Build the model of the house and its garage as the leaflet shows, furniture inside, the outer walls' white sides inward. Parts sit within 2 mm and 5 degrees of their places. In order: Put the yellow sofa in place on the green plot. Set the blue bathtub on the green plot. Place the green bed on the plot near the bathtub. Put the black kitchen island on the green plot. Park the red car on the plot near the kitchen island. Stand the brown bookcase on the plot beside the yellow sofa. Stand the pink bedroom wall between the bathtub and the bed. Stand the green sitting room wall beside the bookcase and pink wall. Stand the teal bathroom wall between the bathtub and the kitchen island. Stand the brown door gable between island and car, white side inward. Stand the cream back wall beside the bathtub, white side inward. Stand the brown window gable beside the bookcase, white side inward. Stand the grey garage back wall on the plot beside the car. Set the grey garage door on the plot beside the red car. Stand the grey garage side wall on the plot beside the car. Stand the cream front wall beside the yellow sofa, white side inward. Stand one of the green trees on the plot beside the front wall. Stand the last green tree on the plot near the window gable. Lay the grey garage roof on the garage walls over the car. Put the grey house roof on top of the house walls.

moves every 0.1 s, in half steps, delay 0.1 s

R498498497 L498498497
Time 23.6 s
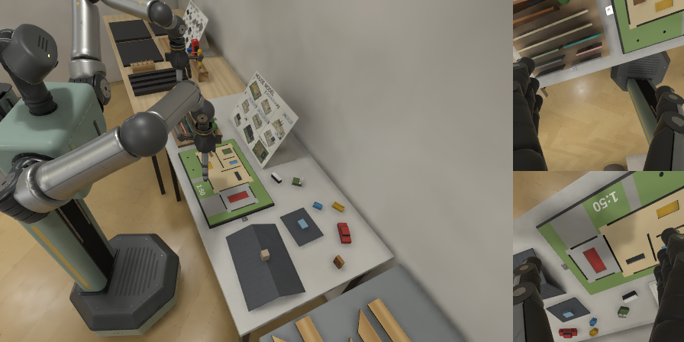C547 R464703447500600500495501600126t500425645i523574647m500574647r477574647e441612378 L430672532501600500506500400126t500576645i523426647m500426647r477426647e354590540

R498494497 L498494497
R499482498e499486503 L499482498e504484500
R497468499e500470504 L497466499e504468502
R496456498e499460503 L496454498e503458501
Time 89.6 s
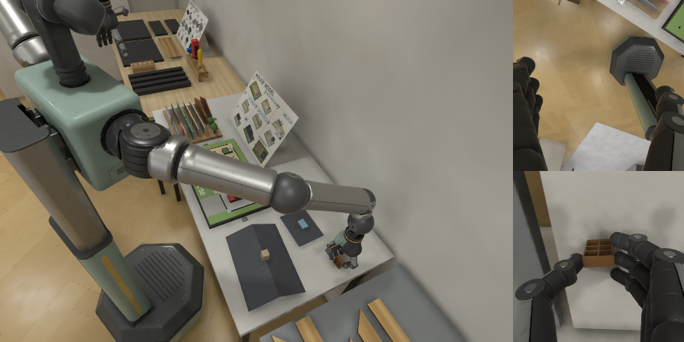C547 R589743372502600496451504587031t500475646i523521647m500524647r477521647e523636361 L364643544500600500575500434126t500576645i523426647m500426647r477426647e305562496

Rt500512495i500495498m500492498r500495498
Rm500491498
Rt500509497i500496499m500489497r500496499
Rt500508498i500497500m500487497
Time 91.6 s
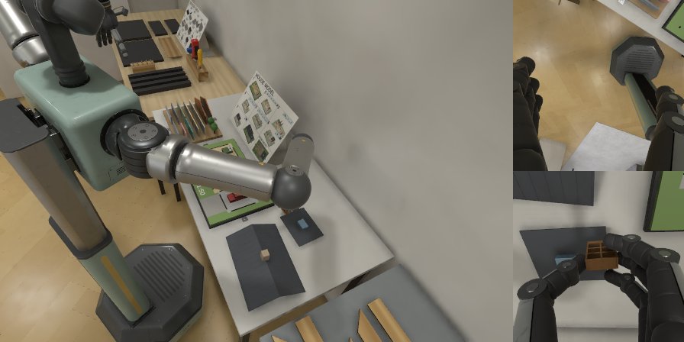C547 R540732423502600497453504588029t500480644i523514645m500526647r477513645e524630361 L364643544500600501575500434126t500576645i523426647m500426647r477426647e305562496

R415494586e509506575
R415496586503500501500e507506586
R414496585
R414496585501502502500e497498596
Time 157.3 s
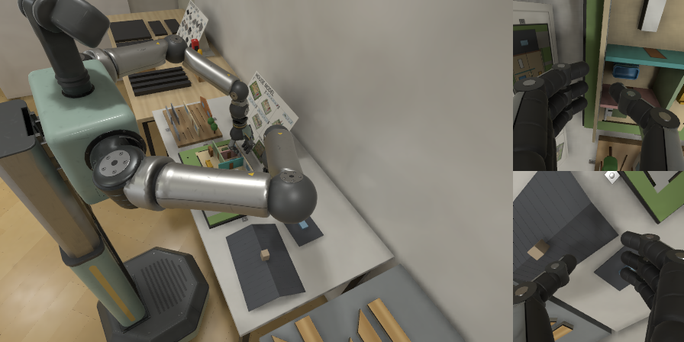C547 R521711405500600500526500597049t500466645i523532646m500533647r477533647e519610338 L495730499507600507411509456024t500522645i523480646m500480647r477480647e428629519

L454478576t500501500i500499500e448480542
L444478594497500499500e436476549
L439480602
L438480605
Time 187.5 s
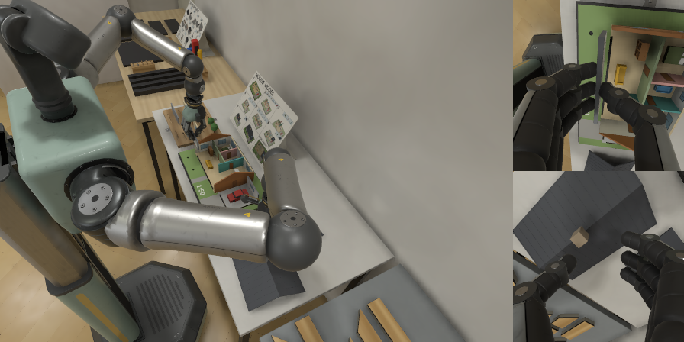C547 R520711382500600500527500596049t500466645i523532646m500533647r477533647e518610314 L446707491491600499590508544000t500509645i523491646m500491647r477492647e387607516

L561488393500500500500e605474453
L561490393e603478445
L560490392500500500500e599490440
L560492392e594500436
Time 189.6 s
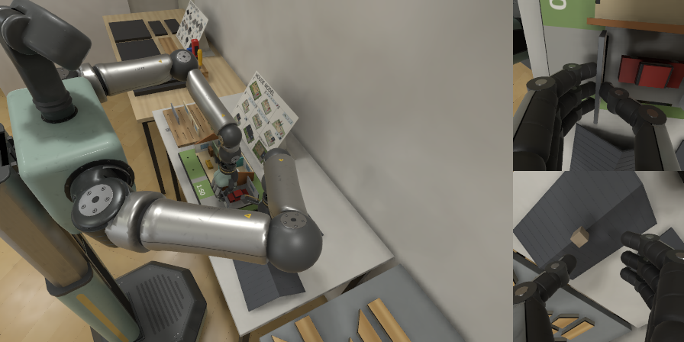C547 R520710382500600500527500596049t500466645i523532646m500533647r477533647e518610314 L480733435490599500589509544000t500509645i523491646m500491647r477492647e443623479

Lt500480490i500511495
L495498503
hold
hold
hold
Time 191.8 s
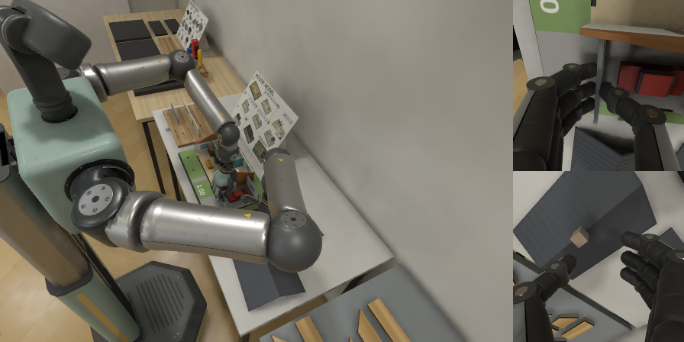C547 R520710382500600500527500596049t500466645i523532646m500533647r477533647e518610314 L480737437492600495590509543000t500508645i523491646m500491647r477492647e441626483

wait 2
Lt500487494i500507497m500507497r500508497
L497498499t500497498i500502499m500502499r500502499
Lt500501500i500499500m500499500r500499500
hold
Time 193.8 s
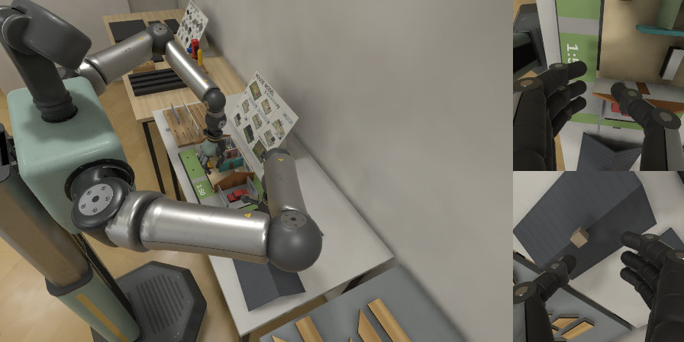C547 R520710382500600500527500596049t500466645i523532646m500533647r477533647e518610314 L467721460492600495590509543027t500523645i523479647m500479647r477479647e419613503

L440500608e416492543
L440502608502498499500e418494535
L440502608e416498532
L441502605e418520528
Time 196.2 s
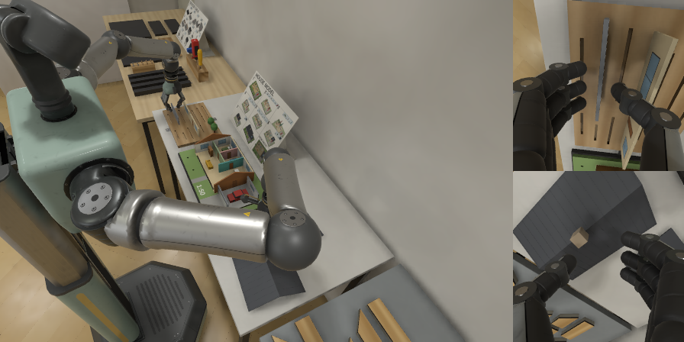C547 R520711382500600500527500596049t500466645i523532646m500533647r477533647e518610314 L404732576495600496590507544027t500523645i523479647m500479647r477479647e375629519

hold
hold
L501496494
L500496493
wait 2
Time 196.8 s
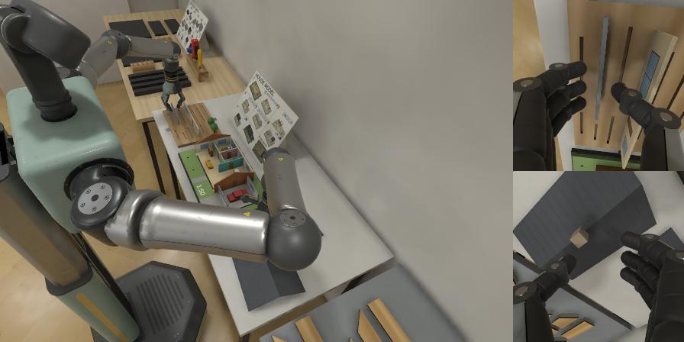C547 R520710382500600500527500596049t500466645i523532646m500533647r477533647e518610314 L404732576495600496590506544027t500523645i523479647m500479647r477479647e374629520

hold
L502506496t500496500i500503500m500504500r500504500
L503514498501500502500t500494500i500505500m500506500r500506500
L501518497i500505500
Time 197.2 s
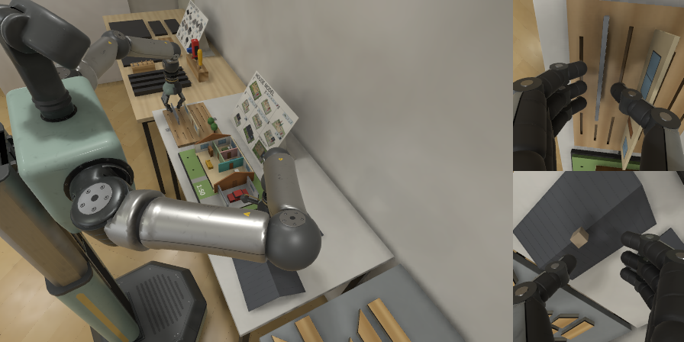C547 R520710382500600500527500596049t500466645i523532646m500533647r477533647e518610314 L405733576494600496590507544024t500522645i523480647m500480647r477481647e375629519

L501520497t500494500i500505500m500506500r500506500
L500516496t500494500i500505500m500506500r500506500
L498510497t500494500i500505500m500506500r500506500
L499504498500500500500t500494500i500505500m500506500r500506500
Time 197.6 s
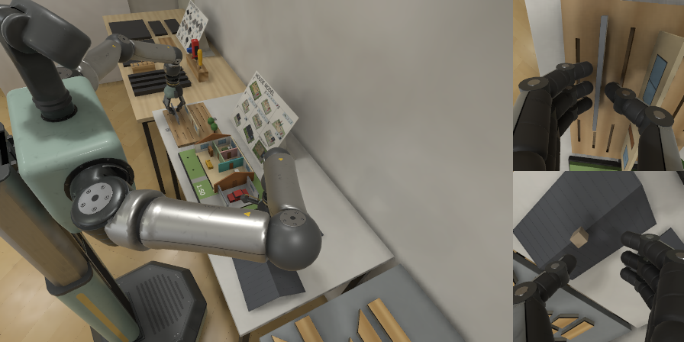C547 R520710382500600500527500596049t500466645i523532646m500533647r477533647e518610314 L405738576494600497589507544010t500515645i523486647m500487647r477488647e377632519

Lt500494500i500505500m500506500r500506500
Lt500494500i500505500m500506500r500506500
Lt500499499i500505499m500502499r500501499
Li500506500m500501499r500501499
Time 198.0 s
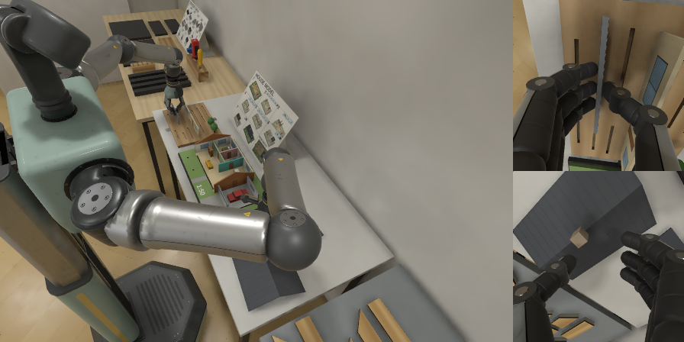C547 R520710382500600500527500596049t500466645i523532646m500533647r477533647e518610314 L405738576494600496590507544002t500511646i523491647m500492648r477492648e378633519

L498494497t500490495i500503498m500506497r500506497
L498476497t500482492i500506497m500510496r500511496
L501452494t500476488i500509495m500513495r500513495
L511432479500494500500
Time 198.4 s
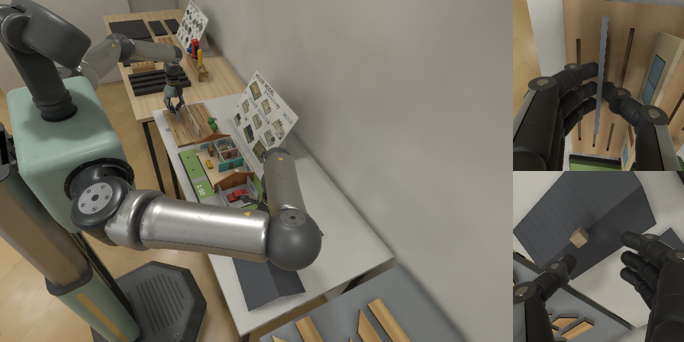C547 R520710382500600500527500596049t500466645i523532646m500533647r477533647e518610314 L405736576493600497589507544000t500511645i523492647m500493647r477493647e377632519

L522422460500488500500i500511495
L540428435500482500500m500513494
L555440414500476500500t500479489
L563452404501470502500e490474499
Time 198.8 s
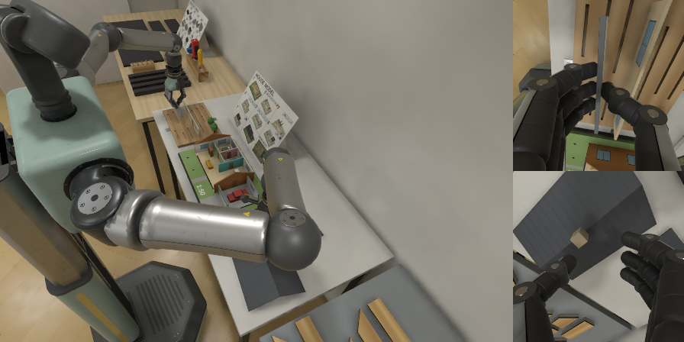C547 R520710382500600500527500596049t500466645i523532646m500533647r477533647e518610314 L410721568494600496585507551000t500510645i523492646m500493647r477493647e368623520

L563462401499470503500e509472499
L567470396498470501500e521474499
L566478395498468501500e528480499
L564482396498468501500e538476497
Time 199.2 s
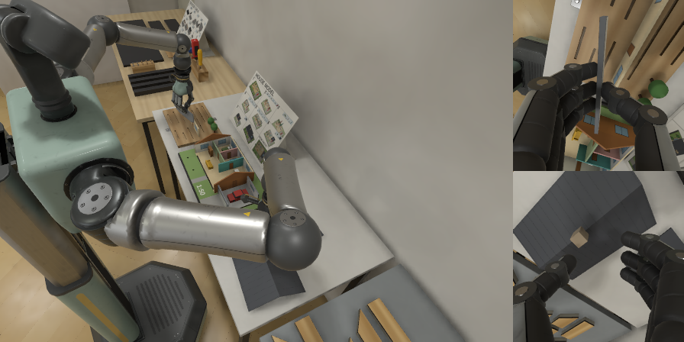C547 R520710382500600500527500596049t500466645i523532646m500533647r477533647e518610314 L427712544494600495570508571000t500510645i523492646m500493647r477493647e367617520

L564484399498468501500e543480497
L566484395500468500500e553488495
L564488396500468500500e557484493
L566490395498466501500e566482489
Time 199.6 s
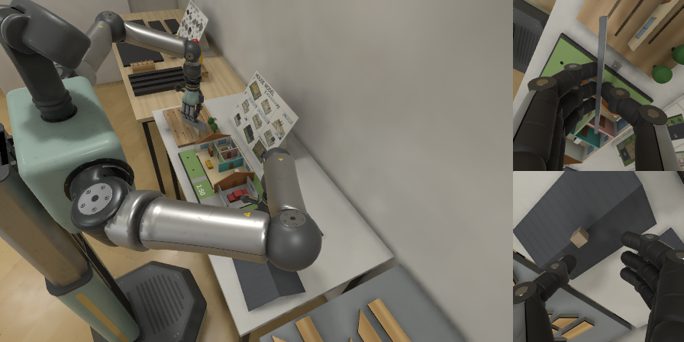C547 R520710382500600500527500596049t500466645i523532646m500533647r477533647e518610314 L441709522495600494551508586000t500510645i523492646m500493647r477493647e375613519

L566490397498466501500e570490487
L566494397500468500500e575500484
L566496397500468500500e577504480
L564496399498468501500e577504475
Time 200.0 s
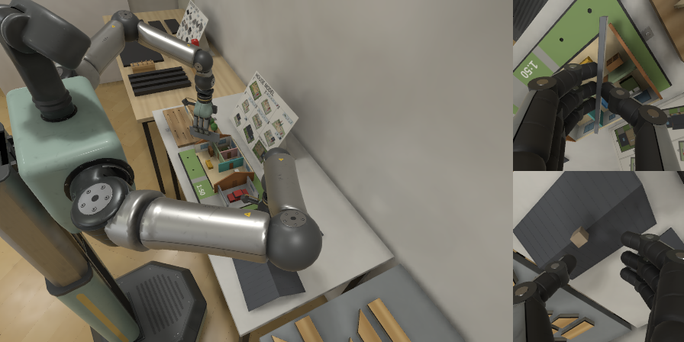C547 R520710382500600500527500596049t500466645i523532646m500533647r477533647e518610314 L457708499495600493528508596000t500510645i523492646m500493647r477493647e390610516

L564496399498468501500e581506471
L566496397500468500500e586492460
L564500399500468500500e585490454
L564502399499468498500e581506452
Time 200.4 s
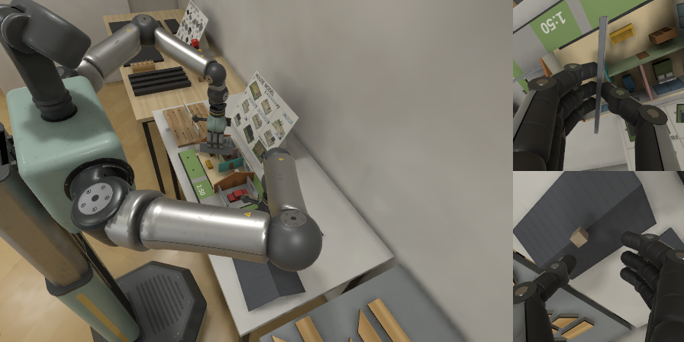C547 R520711382500600500527500596049t500466645i523532646m500533647r477533647e518610314 L472708477497600491504509600000t500510645i523492646m500493647r477493647e408610510

L563502397499468498500e579516448
L562502400500468500500e580520440
L562504400498468501500e577522435
L562506400497470499500e571522432
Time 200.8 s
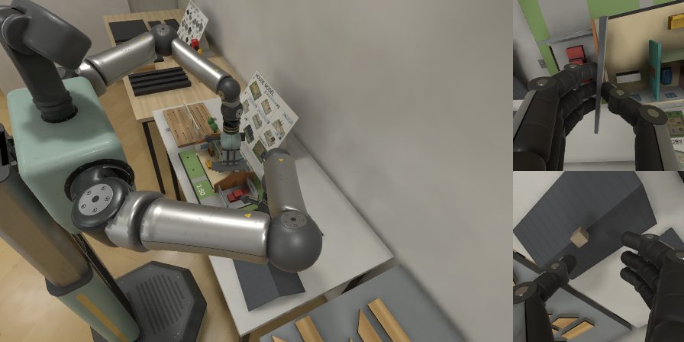C547 R520710382500600500527500596049t500466645i523532646m500533647r477533647e518610314 L487708455498600491480509598000t500510645i523492646m500493647r477493647e426612498

L559510402499470498500e566522428
L551510416500474500500
L542512431500478500500
L524526459499486498500
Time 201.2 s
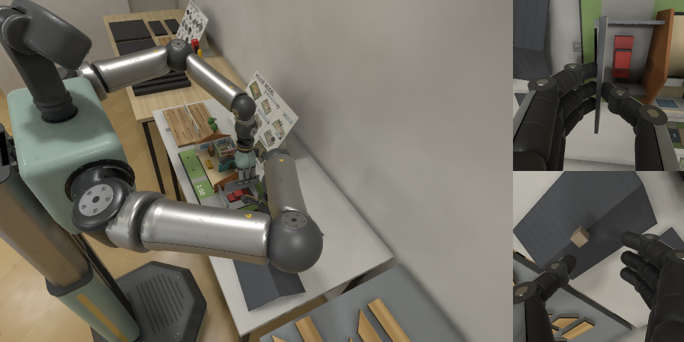C547 R520711382500600500527500596049t500466645i523532646m500533647r477533647e518610314 L500711434499599489460509591000t500510645i523492646m500493647r477493647e441617483

L507544484
L499566498
L496586500
L496576500
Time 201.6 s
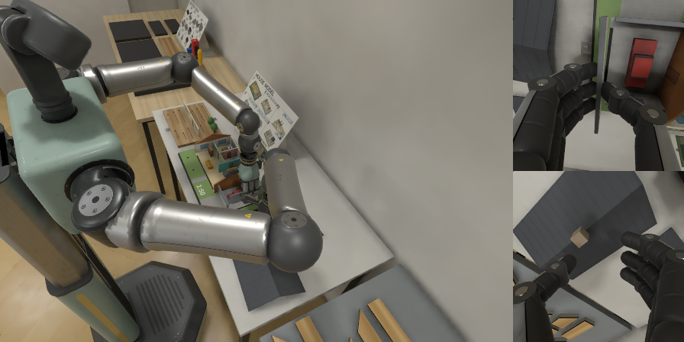C547 R520710382500600500527500596049t500466645i523532646m500533647r477533647e518610314 L502721431500599489456510589000t500510645i523492646m500493647r477493647e445624477

L496556500502500499500
L497528499
L496510500
L496500500
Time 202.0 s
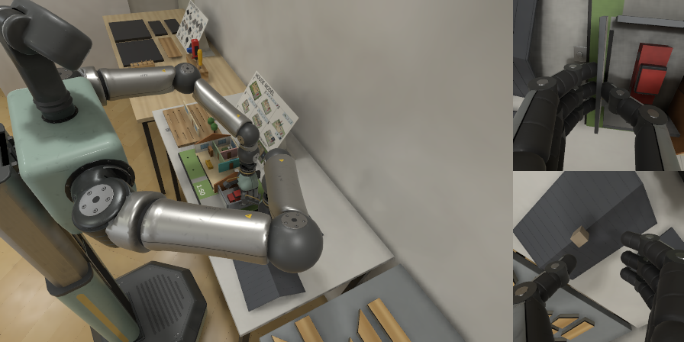C547 R520711382500600500527500596049t500466645i523532646m500533647r477533647e518610314 L502734431500599490456509589000t500510645i523492646m500493647r477493647e446632475

hold
hold
hold
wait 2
L495498503
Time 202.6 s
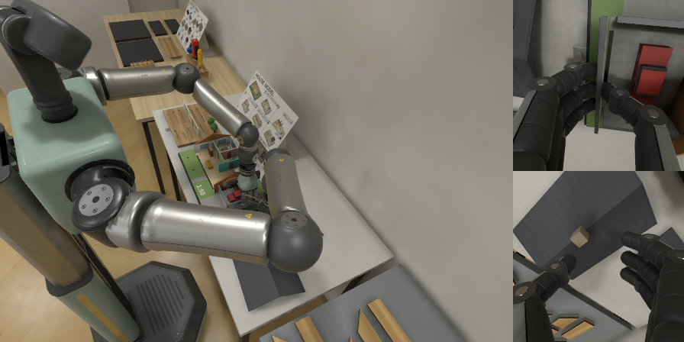C547 R520711382500600500527500596049t500466645i523532646m500533647r477533647e518610314 L502734431501599490456509589000t500510645i523492646m500493647r477493647e445632475

hold
hold
hold
L497498502
L493498507499504498500
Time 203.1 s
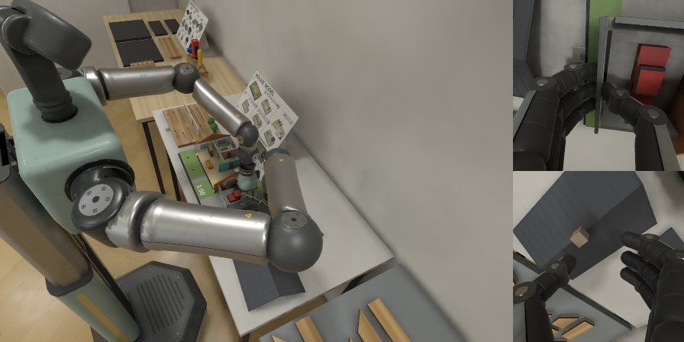C547 R520711382500600500527500596049t500466645i523532646m500533647r477533647e518610314 L502734431501599490456509589000t500510645i523492646m500493647r477493647e445632475

L491500508
L494504506t500480490i500512494
L497508499
L499508498502500499500
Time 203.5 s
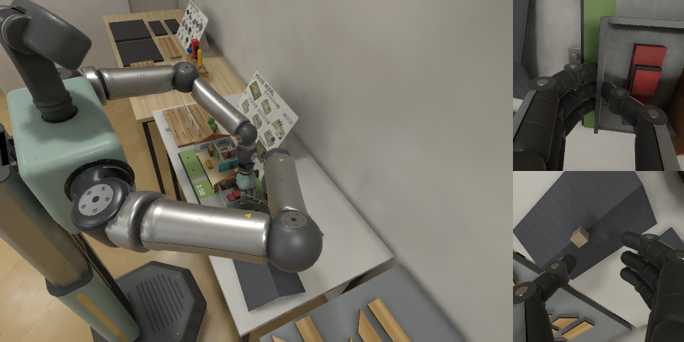C547 R520710382500600500527500596049t500466645i523532646m500533647r477533647e518610314 L501735432501599489457510590000t500510645i523492646m500493647r477493647e444632477

L501502502
L502498503
L499500503501500497500e502492496
L496502500e502496499
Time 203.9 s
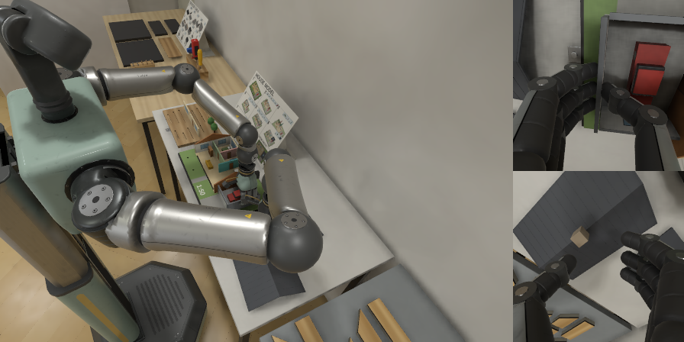C547 R520711382500600500527500596049t500466645i523532646m500533647r477533647e518610314 L502736432501599490458510590000t500510645i523493646m500493647r477493647e445633476

L493504500501500494500
L492504498503500493500
L494502499
hold
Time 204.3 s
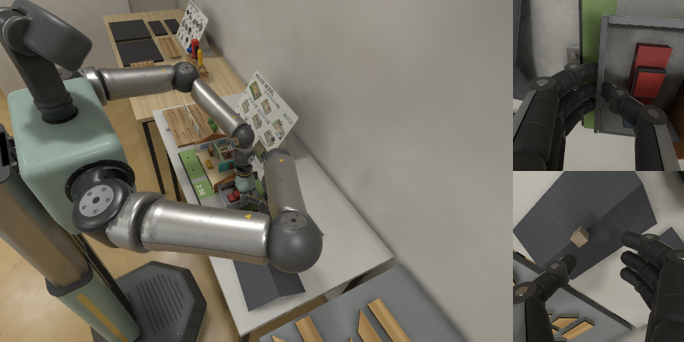C547 R520710382500600500527500596049t500466645i523532646m500533647r477533647e518611314 L501737432505600492458510590000t500510645i523493646m500493647r477493647e444633477

hold
Lt500482492i500509496m500511495r500511495
L496498500t500492497i500504498m500505498r500505498
Lt500501500i500499500m500499500r500499500
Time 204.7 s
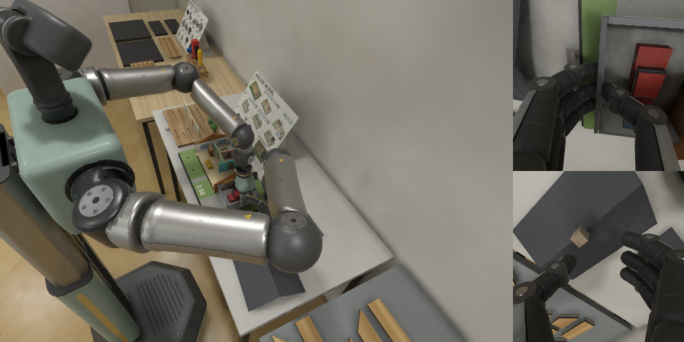C547 R520711382500600500527500596049t500466645i523532646m500533647r477533647e518611314 L501737432505600492458510590000t500510645i523492646m500493647r477493647e444633477

hold
L497498499m500499500r500499500
Lt500500499i500499500r500499500
L497494499t500502500i500498500m500498500r500498500
L497488502t500506499i500494499m500493499r500493499
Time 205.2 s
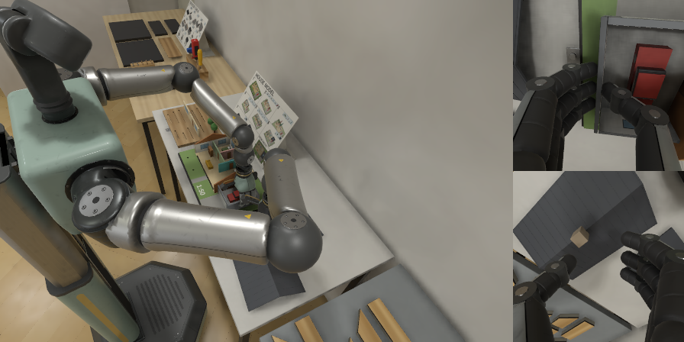C547 R520711382500600500527500596049t500466645i523532646m500533647r477533647e518611314 L501737432505600492458510590003t500512645i523490646m500491647r477491648e444633477

L497472502t500510499i500491500m500490499r500490499
L494456506500502500500t500511499i500489500m500489499r500489499
L484438527500510500500t500507500i500493501
L470430554500518500500m500496500
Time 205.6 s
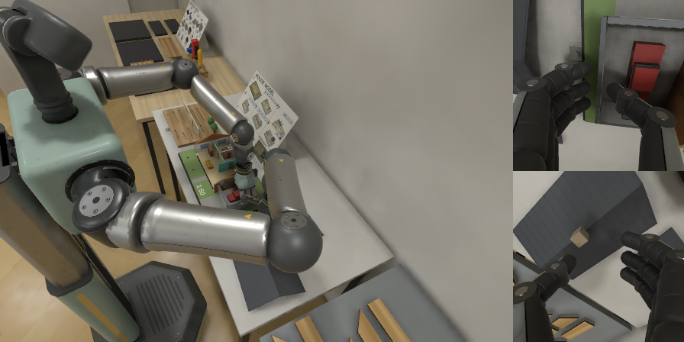C547 R520711382500600500527500596049t500466645i523532646m500533647r477533647e518611314 L501732432505600492459510591019t500519645i523483646m500483646r477483647e443629479

L456436580500524500500
L446452595500530500500e443452567
L443468604501532502500
L443478604501534502500
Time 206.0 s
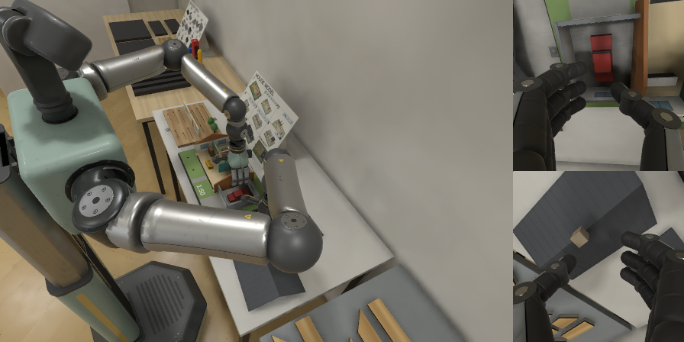C547 R520710382500600500527500596049t500466645i523532646m500533647r477533647e518611314 L492718448504600491475510596026t500523645i523479647m500479646r477479646e433619492

L441484605501534502500
L443488604500534500500e434476546
L441494605500534500500
L441496605500534500500
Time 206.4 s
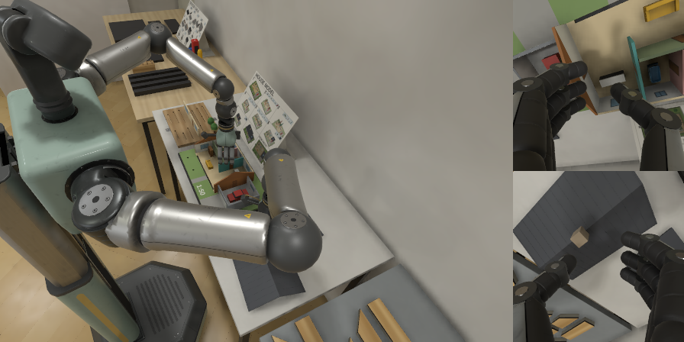C547 R520711382500600500527500596049t500466645i523532646m500533647r477533647e518611314 L480715471501600491501509600026t500523645i523479647m500479646r477479646e417613505

L441500605501536502500
L442500607501536502500
L443502604501534502500
L443504604502534499500
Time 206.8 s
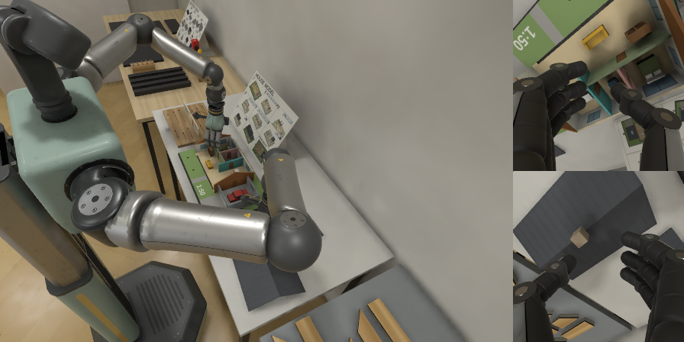C547 R520710382500600500527500596049t500466645i523532646m500533647r477533647e518611314 L468715491499600491524509597026t500523645i523479647m500479646r477479646e402610512

L443508602502536499500
L443508604502536499500e456518516
L443510604502534499500e464526513
L441514605501534502500
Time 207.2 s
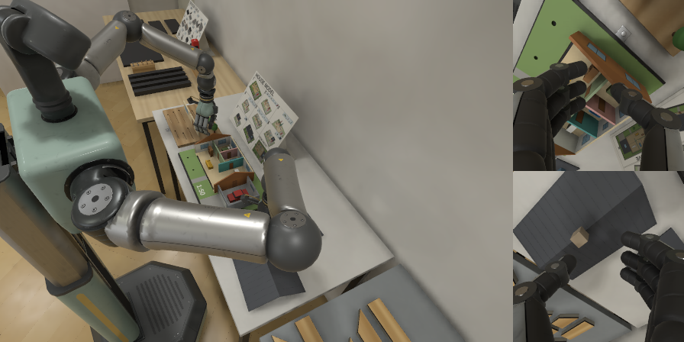C547 R520710382500600500527500596049t500466645i523532646m500533647r477533647e518610314 L454716518497600492551508585026t500523645i523479647m500479646r477479646e390611516

L443514602501536502500e483520506
L445514601502536499500e483526506
L443520602502534499500e489526505
L445522601502534499500e504524502
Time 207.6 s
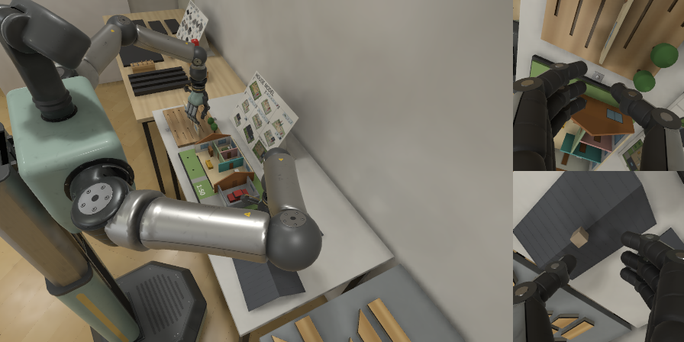C547 R520710382500600500527500596049t500466645i523532646m500533647r477533647e518610314 L441720541495600494572508569026t500523645i523479647m500479646r477479646e384616518

L449524596502534499500e514532500
L454528585502530499500e525536494
L464530563503522501500e526542496
L478524537503514501500e523540495
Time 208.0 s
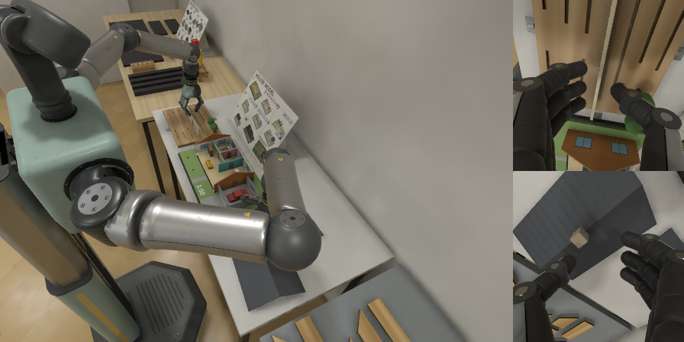C547 R520711382500600500527500596049t500466645i523532646m500533647r477533647e518611314 L430726562495600495586507550026t500523645i523479647m500479646r477479646e385623518

L488518515e518526496
L497506502
hold
L500498496500500500500
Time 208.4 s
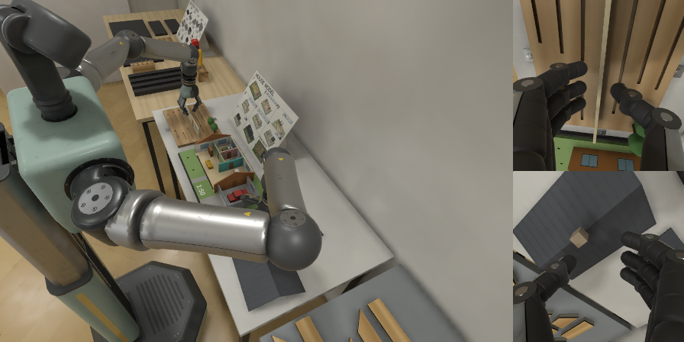C547 R520710382500600500527500596049t500466645i523532646m500533647r477533647e518610314 L427731568494600496589507544026t500523645i523479647m500479646r477479646e388628518

hold
hold
L498498497
hold
L500496496
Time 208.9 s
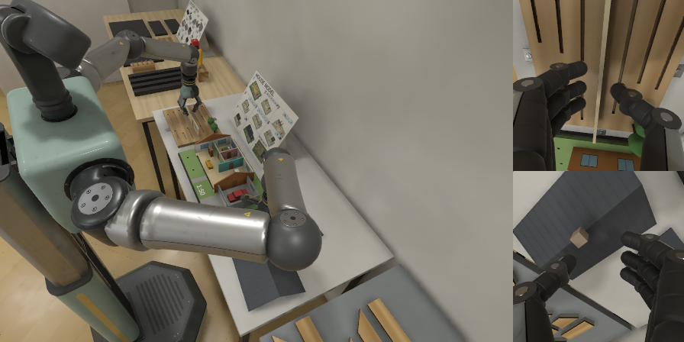C547 R520710382500600500527500596049t500466645i523532646m500533647r477533647e518610314 L427731568494600496589507544026t500523645i523479647m500479646r477479646e388628518

L500496493
L499498494
hold
hold
L501506497t500497500i500504500m500503500r500503500
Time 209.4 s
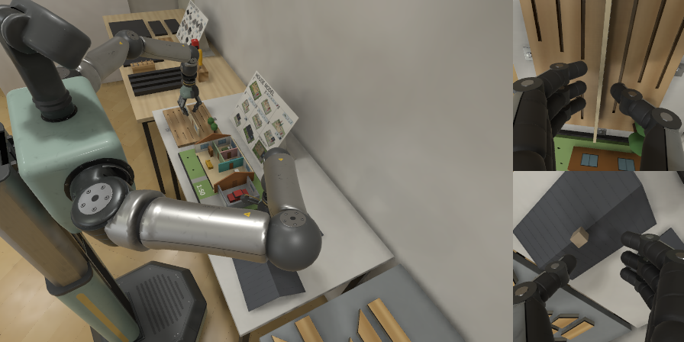C547 R520710382500600500527500596049t500466645i523532646m500533647r477533647e518610314 L427731567494600496589507544026t500523645i523479647m500479646r477479646e387627518

L501514497t500496500i500505500m500504500r500505500
L501518497t500496500i500506500m500504500
L501520497502502499500t500496500i500506500m500504500r500505500
L500516496t500496500i500506500m500504500r500505500
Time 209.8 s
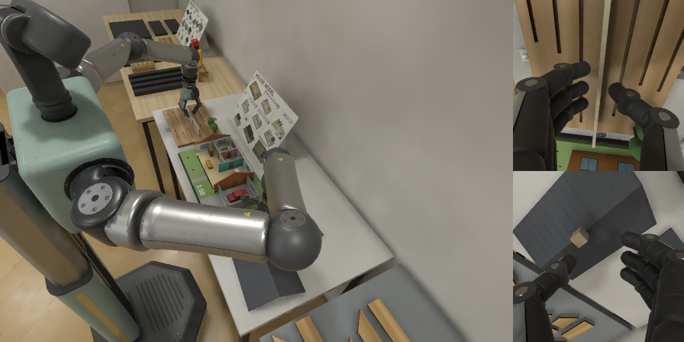C547 R520710382500600500527500596049t500466645i523532646m500533647r477533647e518610314 L427734567494600496589507544020t500520645i523483647m500482646r477482646e389630517

L498510497t500496500i500506500m500504500r500505500
L499502498t500496500i500506500m500504500r500505500
Lt500496500i500506499m500504500r500505500
L498498497t500496500i500506499m500504500r500505500
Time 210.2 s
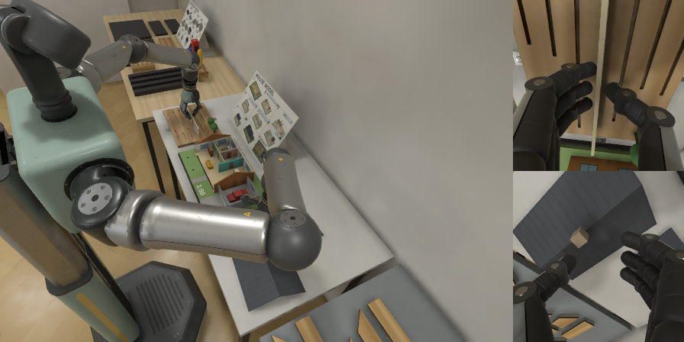C547 R520710382500600500527500596049t500466645i523532646m500533647r477533647e518610314 L428737567494600497590507544013t500516645i523489647m500486646r477487647e389631517

Lt500496500i500504500m500505500r500505500
Lt500501500i500501500m500505500r500505500
L498494497t500501500m500505500r500504500
L498478497i500500499m500505500r500501500
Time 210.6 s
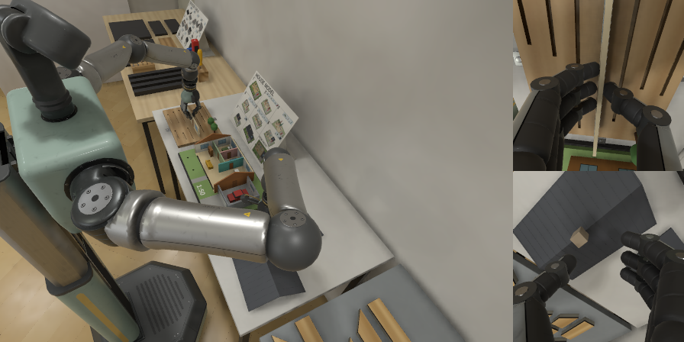C547 R520710382500600500527500596049t500466645i523532646m500533647r477533647e518610314 L427737567494600497590507544005t500513645i523493647m500490646r477492647e389631517

L500454496t500491497i500505498m500502499r500503498
L502428485t500483493i500509497m500505497r500506497
L508410467501500502500t500478489i500512495m500508495r500510495
L516414438r500511495
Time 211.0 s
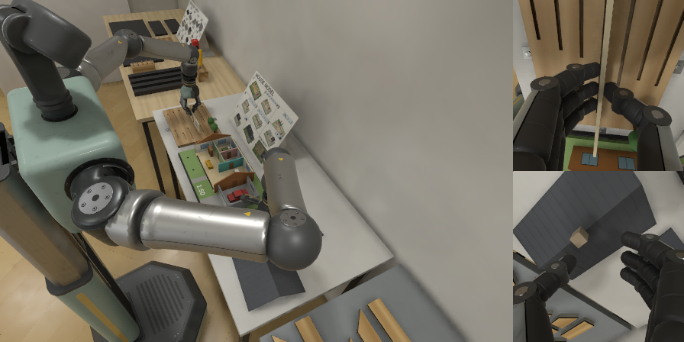C547 R520710382500600500527500596049t500466645i523532646m500533647r477533647e518610314 L428728566494600497590506544001t500513645i523494646m500494646r477494646e385625518

L524428414i500512495m500509496r500512495
L529448399
L531462391e496470498
L531474388e511468495
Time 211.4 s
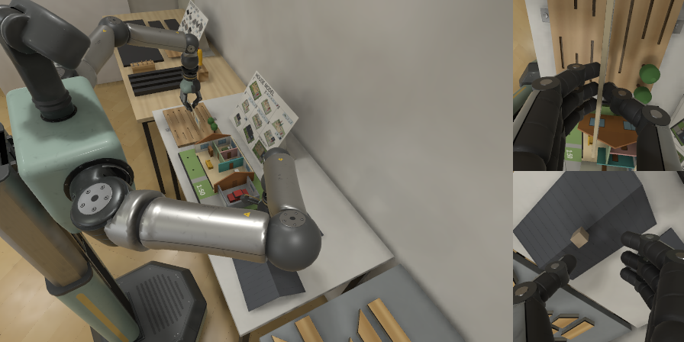C547 R520710382500600500527500596049t500466645i523532646m500533647r477533647e518610314 L433712550494600498590507544000t500511644i523495647m500494646r477494646e376617519

L535482386498500501500
L534490384e527482495
L532496385499500503500e538478493
L532500385e547488492
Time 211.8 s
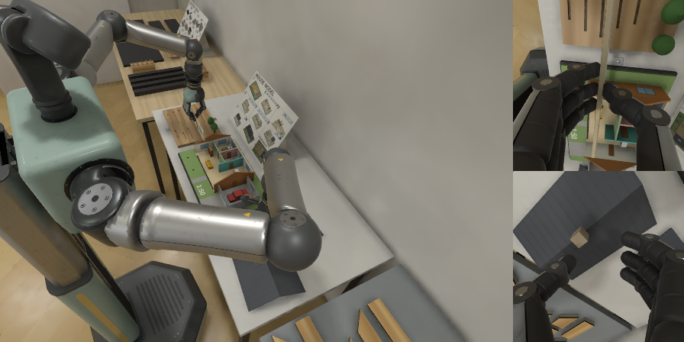C547 R520710382500600500527500596049t500466645i523532646m500533647r477533647e518610314 L441709525493600498590507543000t500512644i523495647m500494646r477494646e378611518

L533506383e551498491
L532512385
L531516388
L528524395
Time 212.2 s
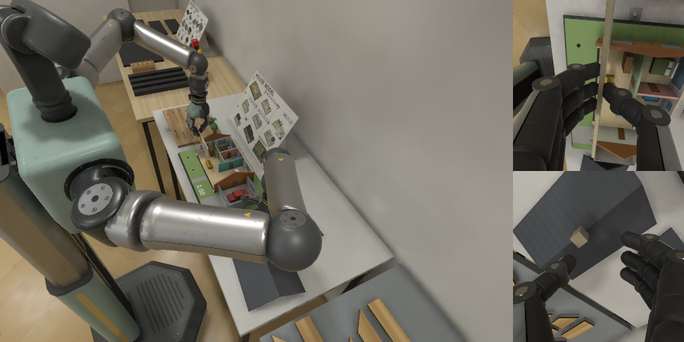C547 R520710382500600500527500596049t500466645i523532646m500533647r477533647e518610314 L448710500492600498590508544000t500512644i523495647m500494646r477494646e389610516

L526530406
L519532432
L511530460e538514486
L503520482500498500500t500481491i500513494m500508496
